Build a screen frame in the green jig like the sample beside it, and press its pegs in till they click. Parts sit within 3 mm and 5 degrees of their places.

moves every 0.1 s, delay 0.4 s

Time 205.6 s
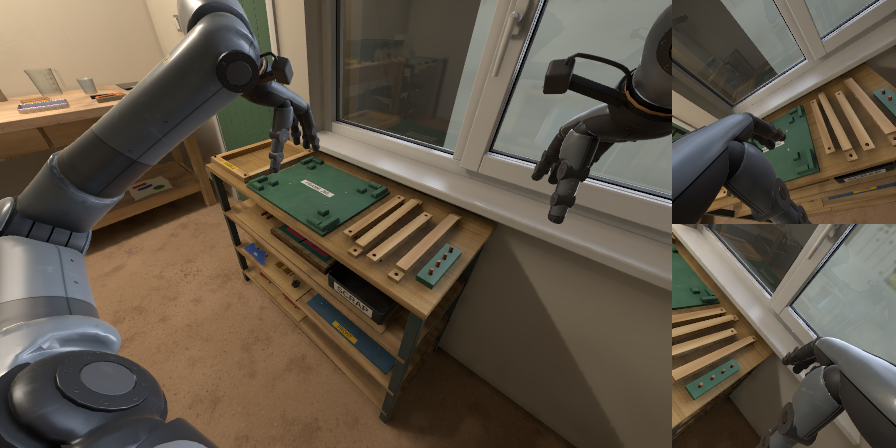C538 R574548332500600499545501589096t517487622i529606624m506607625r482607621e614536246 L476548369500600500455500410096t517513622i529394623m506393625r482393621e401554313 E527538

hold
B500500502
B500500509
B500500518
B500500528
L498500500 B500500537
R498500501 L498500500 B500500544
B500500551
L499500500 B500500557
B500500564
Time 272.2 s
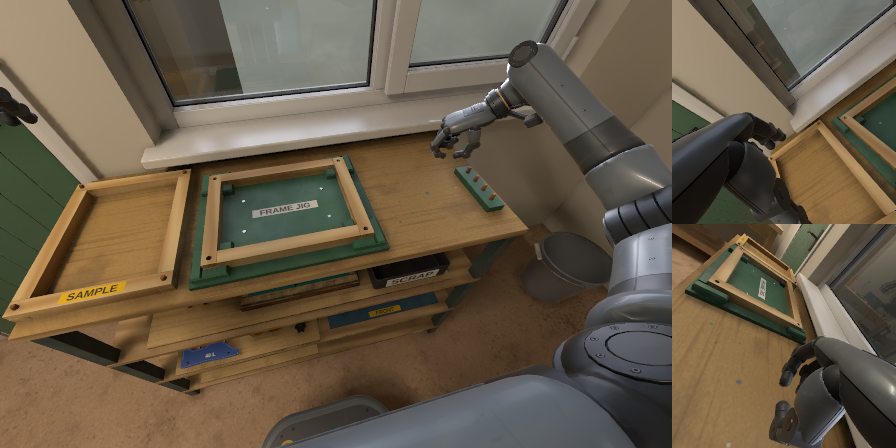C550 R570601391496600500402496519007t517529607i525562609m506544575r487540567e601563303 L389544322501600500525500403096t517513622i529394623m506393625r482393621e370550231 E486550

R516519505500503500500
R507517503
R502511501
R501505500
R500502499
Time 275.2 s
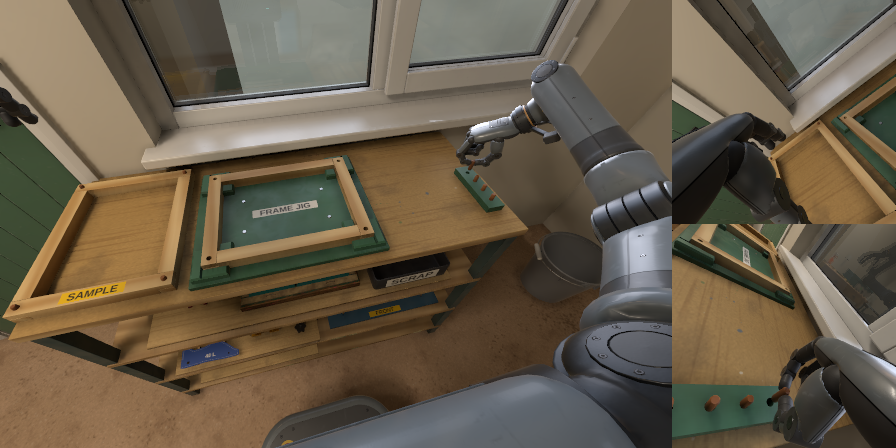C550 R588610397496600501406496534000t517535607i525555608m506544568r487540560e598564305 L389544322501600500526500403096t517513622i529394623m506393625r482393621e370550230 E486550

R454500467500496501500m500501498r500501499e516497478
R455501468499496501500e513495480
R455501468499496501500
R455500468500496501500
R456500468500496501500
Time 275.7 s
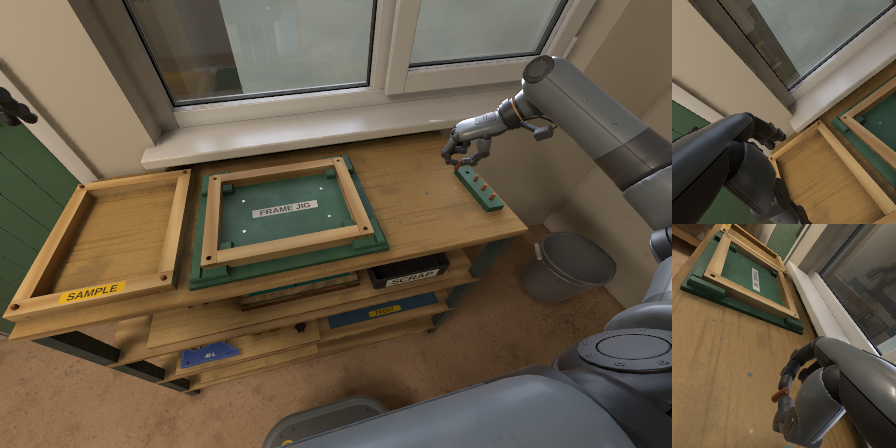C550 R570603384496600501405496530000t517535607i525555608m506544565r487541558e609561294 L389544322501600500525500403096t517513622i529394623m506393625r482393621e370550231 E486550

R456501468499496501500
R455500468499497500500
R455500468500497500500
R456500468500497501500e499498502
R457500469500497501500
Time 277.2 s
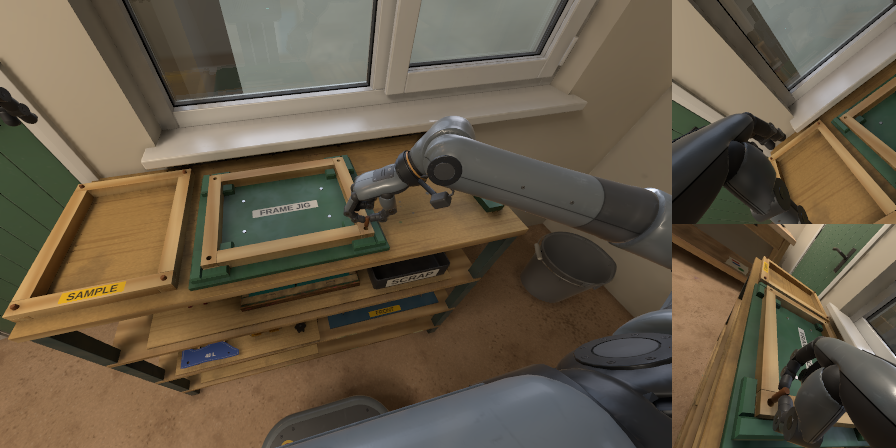C550 R513606342495600500402495517000t517535607i525555608m506545563r487542557e612562288 L389544322501600500526500403096t517513622i529394623m506393625r482393621e370550230 E486550

hold
hold
R500501501499500500500
R500502502
R500502501
R500502500
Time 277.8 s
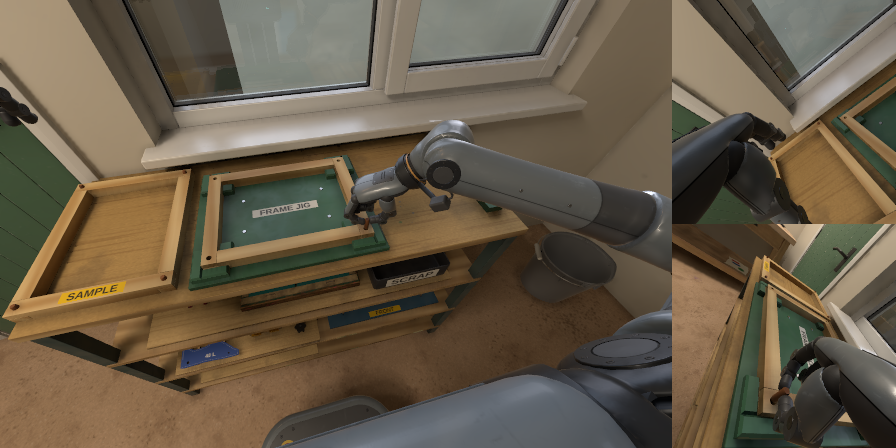C550 R513608342495600500402495518000t517535607i525555608m506545563r487542557e612562288 L389544322501600500526500403096t517513622i529394623m506393625r482393621e370550231 E486550

R500503500
R500503500
hold
hold
R500500500
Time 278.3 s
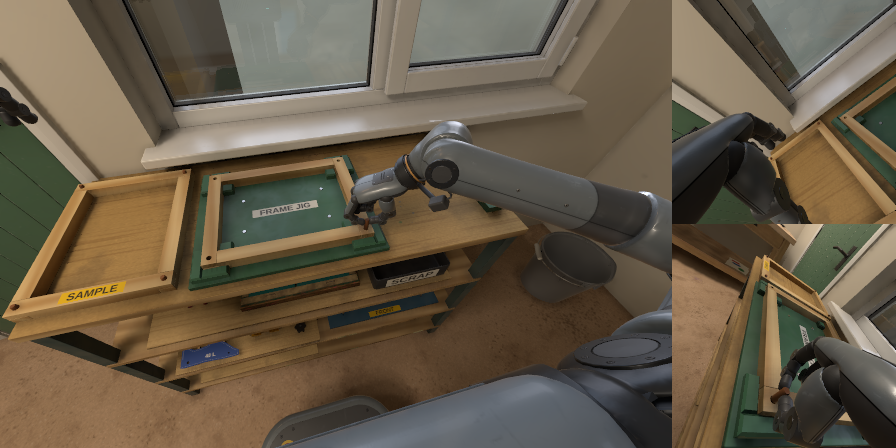C550 R513609343495600499402495518000t517535607i525555608m506545563r487542557e612563288 L389544322501600500525500403096t517513622i529394623m506393625r482393621e370550231 E486550

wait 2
R500501500499500499500
R500503500
R500503500500500499500
R500503500t501504499i500496498r500501499
R500503500t500501499i500499499r500501500
Rt500499500i500501500r500499500
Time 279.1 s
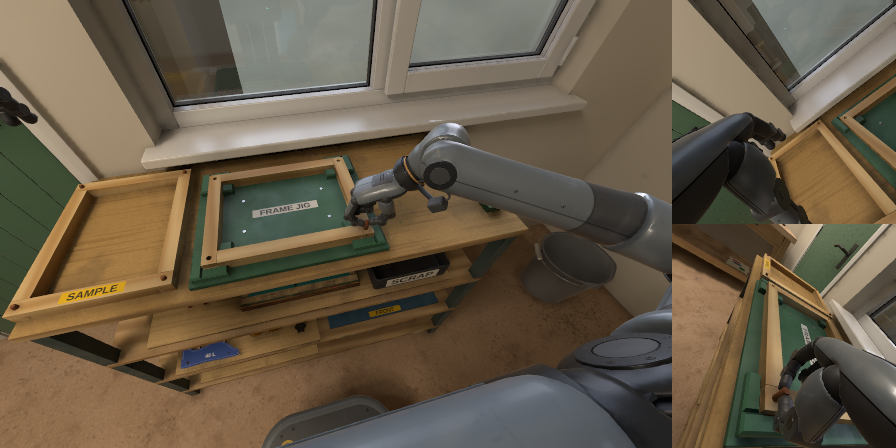C550 R513610343496600498402496518000t517535607i525555608m506545563r487542557e611564289 L389544322501600500526500403096t517513622i529394623m506393625r482393621e370550231 E486550

R501501500r500499501
Rt500498500i500502500
Rt500497500i500502500
Rt500496500i500504500
Rt500498500i500504500m500499502r500500502
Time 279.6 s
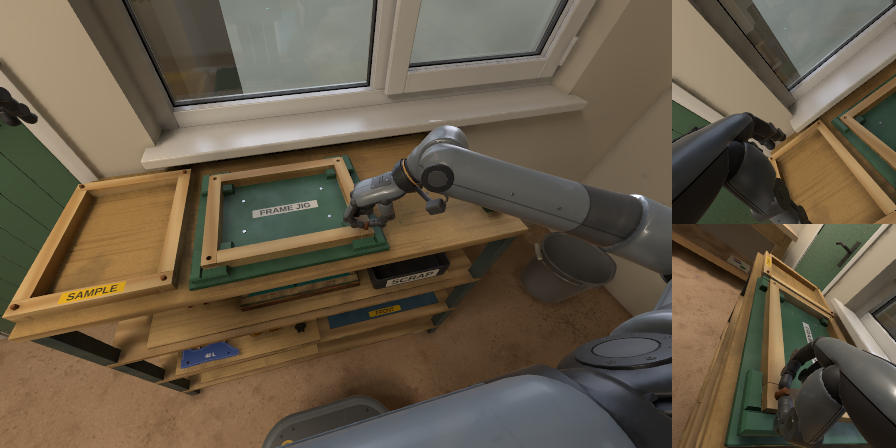C550 R513611343497600499402497518000t517534607i525556608m506545563r487542557e611564289 L389544322501600500526500403096t517513622i529394623m506393625r482393621e370550231 E486550

Rm500499506r500499505
Rt501500500m500500506r500498506
R500498500m500500506r500499505
R500490499m500500505r500500504
R499482499m500499505r500500503
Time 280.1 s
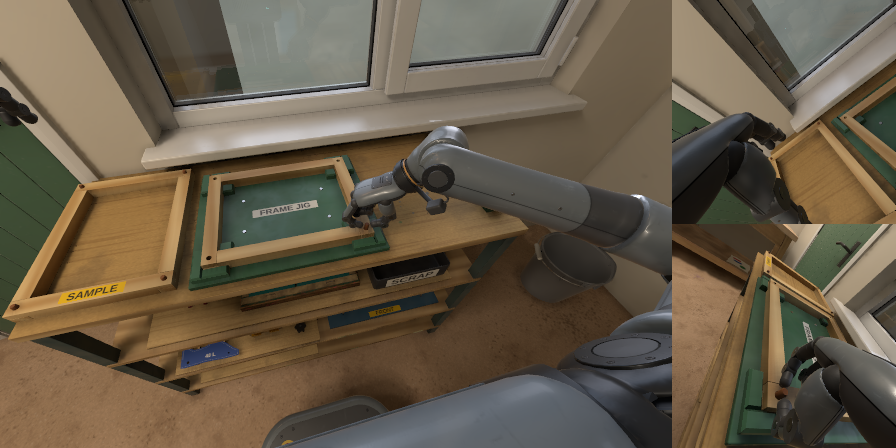C550 R514611343497600499402497518006t517530607i525561608m506544565r487542559e611564289 L389544322501600500526500403096t517513622i529394623m506393625r482393621e370550231 E486550

R494484500501500501500
R490492500501500502500
R491500500
R494505501
R497507501501500500500
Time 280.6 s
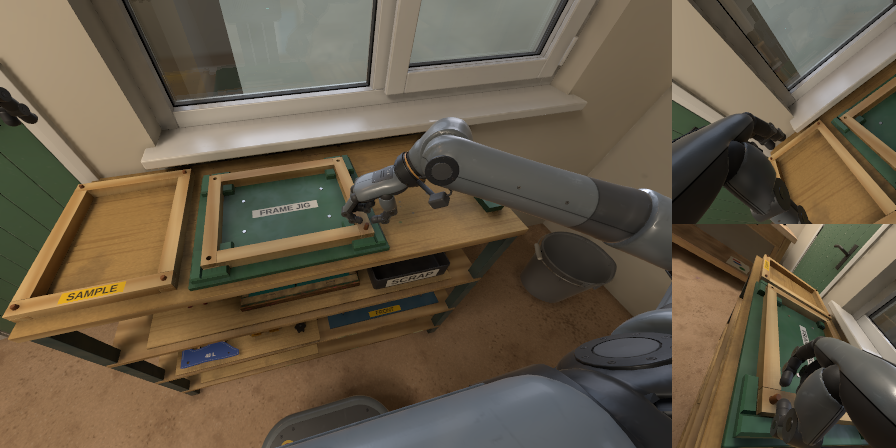C550 R513606343496600499402497518006t517530607i525562608m506544574r487540566e611563289 L389544322501600500525500403096t517513622i529394623m506393625r482393621e370550231 E486550

R499509500
R501509499
R501508500
R501508500t500500501
R502510500t499499502
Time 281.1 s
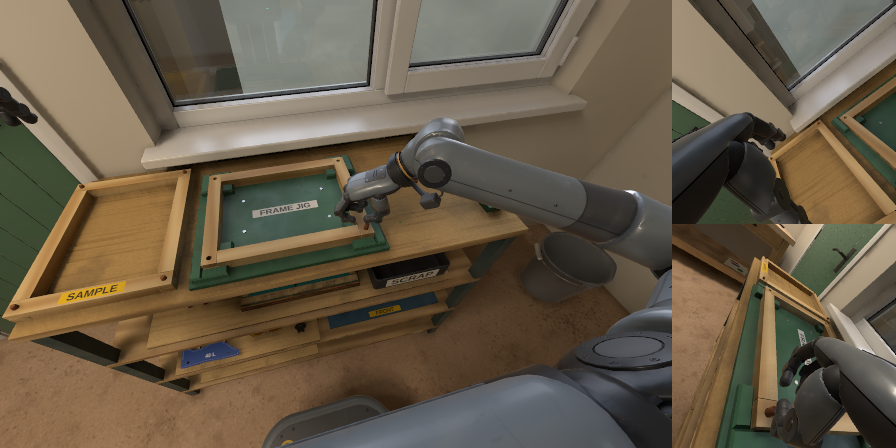C550 R510608343495600500402495517005t517530607i525562608m506543575r487540566e610565291 L389544322501600500526500403096t517513622i529394623m506393625r482393621e370550230 E486550

R503512500t499498503
R503513500
R502511500t499496504
Rt499495505
R501510500t499494506
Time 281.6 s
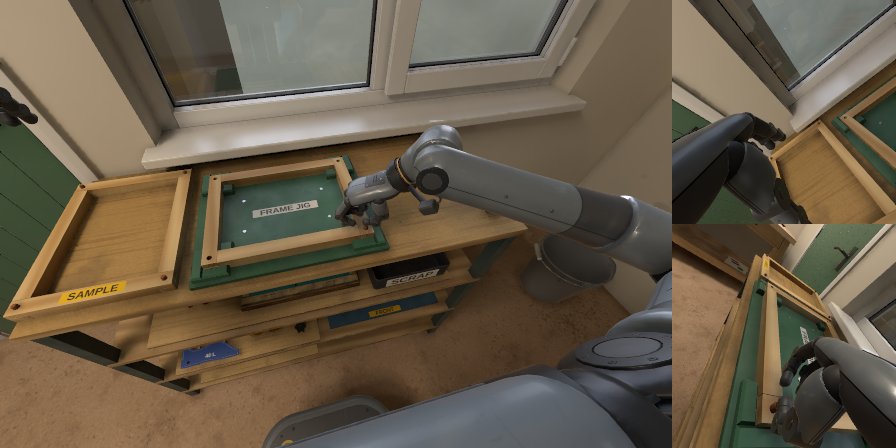C550 R510610343495600501402495517003t518533605i525562608m506543575r487540566e610566291 L389544322501600500526500403096t517513622i529394623m506393625r482393621e370550231 E486550

Rt498493506
R501508500t498492506
R499500500t498491507
R500491501t498491506
R510485506t498491505
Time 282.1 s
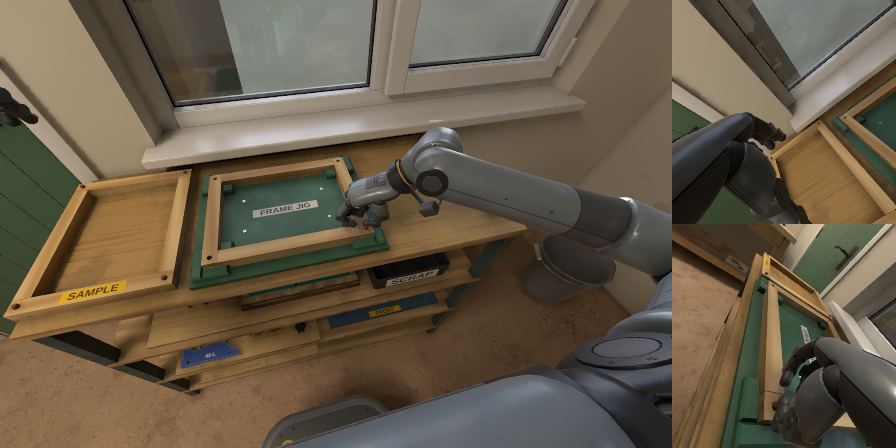C550 R510611344495600501402495517002t518534605i525562608m506543575r487540566e610566291 L389544323501600500525500403096t517513622i529394623m506393625r482393621e370550231 E486550

R523482512500501501500t499498500
R535488519500502500500t501504497
R543496524500503500500t501505496
R547500526500503500500t501504497
R547500526500503500500e507488489
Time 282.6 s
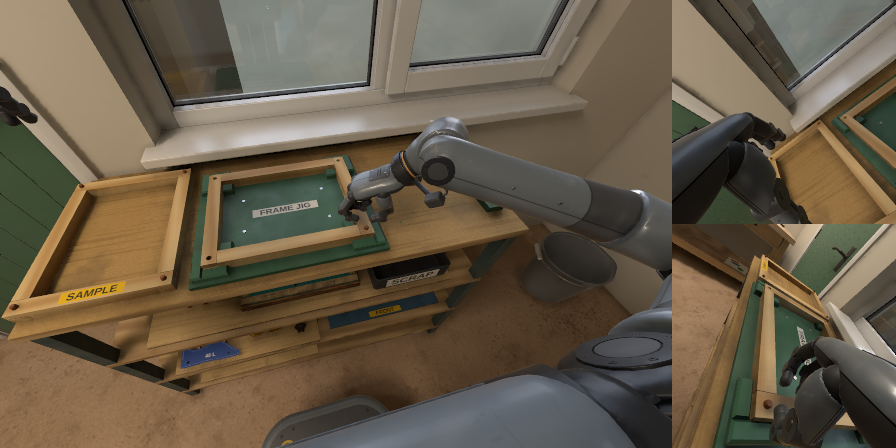C550 R513606345495600500402495518011t516525612i525562608m506543575r487540566e610564290 L389544322501600500525500403096t517513622i529394623m506393625r482393621e370550230 E486550

R546499526500503500500
R547499526500503499500
R547500526500503499500
R547500526500503500500
R547500526500504500500
